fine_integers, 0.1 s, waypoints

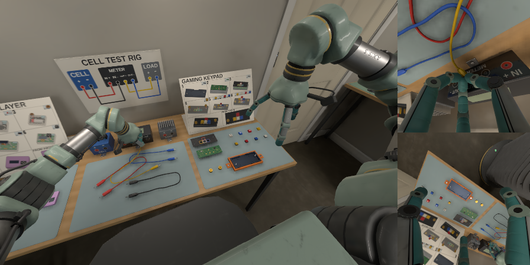R 335 -381 284, 0 0 -100, 0 100 0, 142, tips 0 -82 147, 71 41 147, -71 41 147. L 655 64 44, 31 -22 -92, 17 97 -18, 1, tips 0 11 145, 10 -8 146, 1 -2 141. Base. Camera 98 -32 589, 66 -26 -71, -37 -93 0
33465,-38133,28438,6,-31396,-35,14210,0,-8182,14668,7069,4080,14675,-7070,4080,14674,65479,6412,4422,1936,27875,-2908,81,0,1073,14481,1024,-765,14572,61,-160,14095,0,0,0

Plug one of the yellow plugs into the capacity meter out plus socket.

33531,-38160,28403,10,-31407,-21,14210,0,-8180,14669,7068,4079,14675,-7068,4079,14675,65314,6438,4194,1816,27996,-2850,0,0,454,14162,-88,84,13950,61,68,14012,-14,2,3
